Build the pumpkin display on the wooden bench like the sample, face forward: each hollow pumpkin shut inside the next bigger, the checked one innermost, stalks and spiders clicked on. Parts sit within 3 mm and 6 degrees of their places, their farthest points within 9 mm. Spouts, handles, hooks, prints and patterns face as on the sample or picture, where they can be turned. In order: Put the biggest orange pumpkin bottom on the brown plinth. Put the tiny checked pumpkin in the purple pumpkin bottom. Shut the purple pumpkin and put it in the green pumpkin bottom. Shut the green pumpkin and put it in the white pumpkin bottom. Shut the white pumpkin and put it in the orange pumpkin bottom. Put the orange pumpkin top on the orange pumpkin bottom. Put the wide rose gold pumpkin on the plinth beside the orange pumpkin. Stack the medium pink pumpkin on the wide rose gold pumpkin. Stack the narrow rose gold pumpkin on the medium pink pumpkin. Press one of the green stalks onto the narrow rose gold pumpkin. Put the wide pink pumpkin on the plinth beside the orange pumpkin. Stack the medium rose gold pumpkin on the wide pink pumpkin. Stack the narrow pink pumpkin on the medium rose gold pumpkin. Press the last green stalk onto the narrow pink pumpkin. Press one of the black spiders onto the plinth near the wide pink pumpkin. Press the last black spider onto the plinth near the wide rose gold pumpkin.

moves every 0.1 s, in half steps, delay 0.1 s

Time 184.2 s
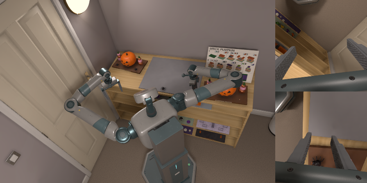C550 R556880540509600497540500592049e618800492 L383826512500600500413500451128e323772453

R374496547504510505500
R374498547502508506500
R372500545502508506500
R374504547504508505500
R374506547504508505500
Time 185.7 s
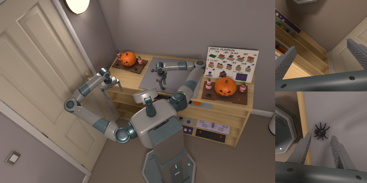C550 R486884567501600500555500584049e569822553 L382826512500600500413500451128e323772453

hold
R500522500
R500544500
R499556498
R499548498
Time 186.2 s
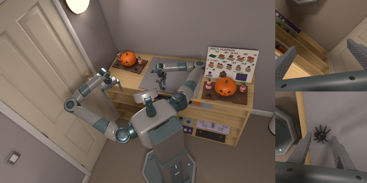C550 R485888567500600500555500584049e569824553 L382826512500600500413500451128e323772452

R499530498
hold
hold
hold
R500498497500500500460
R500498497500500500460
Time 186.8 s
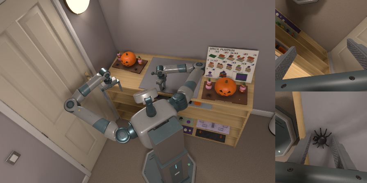C550 R485894567500600500555500584049e569826553 L382826512500600500413500451128e323772452

R500498497500500500460
R500498497500500500490
R500498497500500500490
R499498498500500500490
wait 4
R502478496
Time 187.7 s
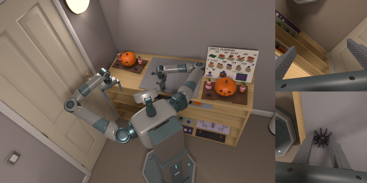C550 R485894567500600500555500584037e569826553 L382826512500600500413500451128e323772453

R506460495
R528450487
R554454478500498500500
R585458468500496500500
R608460459500496500500
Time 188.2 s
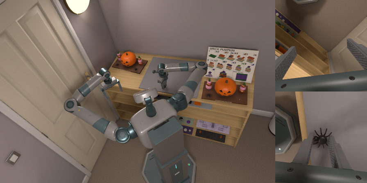C550 R491886565500600500554500584037e573823551 L382826512500600500413500451128e323772453

R622462454500496500500
R625462451500496500500
R624462452499494498500
R624462452499494498500
R625462454499494498500
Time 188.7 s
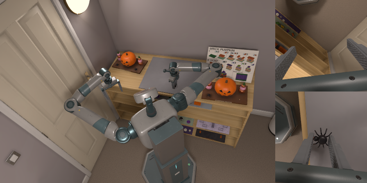C550 R516879556499600501551500586037e596814533 L383826512500600500413500451128e323772452

R625462451
R625462451499496498500e576454363
R625462451499496498500e567460357
R624462452500494500500e555466354
R625462454e543468355
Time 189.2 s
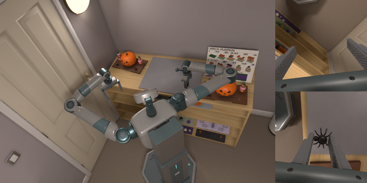C550 R541872548500600500548500588037e614803504 L383826512500600500413500451128e323772452

R626462453499494498500e534470357
R626462453e525474361
R625462451499494498500e516476365
R625462451e509486370
R625462451502494499500
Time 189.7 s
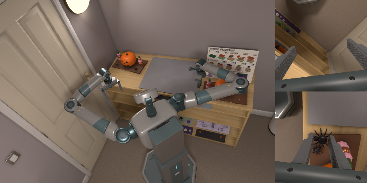C550 R571863537499600500544500590037e622797472 L383826512500600500413500451128e323772453

R625462451
R626464453500496497500
R626464453499496498500
R626468453499494498500e489500424
R626472453e489506434
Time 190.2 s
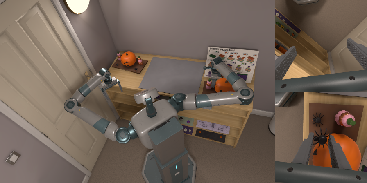C550 R595857529499600500542500591037e621795448 L383826512500600500413500451128e323772453

R628478452500494497500
R630484451
R628494449500494497500
R625510451
R616540456499496498500e498528480
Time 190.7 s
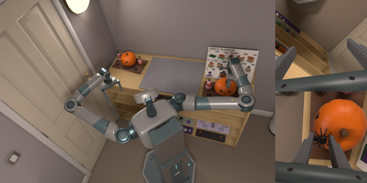C550 R625853518499600501538500593037e619796435 L383826512500600500413500451128e323773453

R603568462499496498500
R588596468
R572610473500496497500
R555612477e501552494
R542604482e502550499
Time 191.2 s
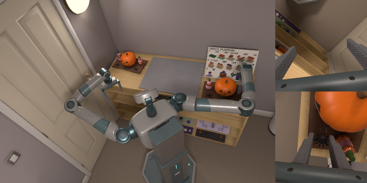C550 R646870511499600500535500594037e619803431 L383826512500600500413500451128e323773453

R531582488e501544502 Le501500502
R521560492
R513532493
hold
hold
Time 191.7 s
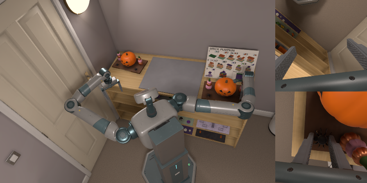C550 R651885509500600500534500594037e619811431 L383826512500600500413500451128e323773453

R499498498
hold
hold
hold
R490502490
R480508482
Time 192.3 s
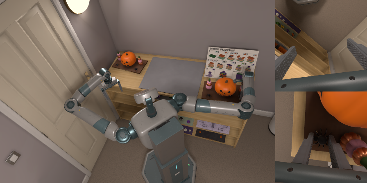C550 R651885509500600500535500594037e619811431 L383826512500600500413500451128e323773453

R479516481500498500500
R485520486
R493522493
R496522495
hold
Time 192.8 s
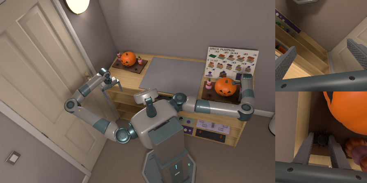C550 R648888507500600500534500594037e618812428 L382826512500600500413500451128e323773453

hold
hold
hold
hold
R499506498
R499516498e499514498
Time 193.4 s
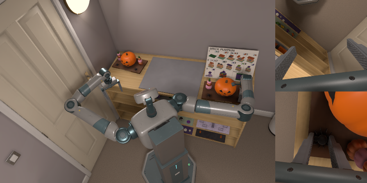C550 R648890507500600500534500594037e618813428 L383826512500600500413500451128e323773453

R500522500e501516504
R500524500e501516504
Re500518503
hold
R500518500
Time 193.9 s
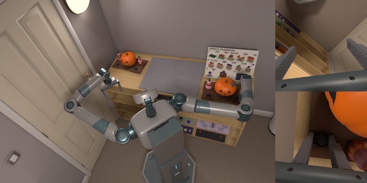C550 R648891506500600500534500594037e618814428 L382827512500600500413500451128e323773453

R500510500
R500504500
R500496500
R500494500
hold
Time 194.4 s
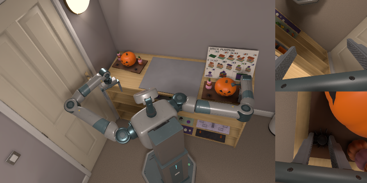C550 R648891506500600500534500594037e618815428 L382827512500600500413500451128e323772453

hold
hold
R498498497500500500500
hold
hold
hold
R499498498
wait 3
R499498498500500500512
hold
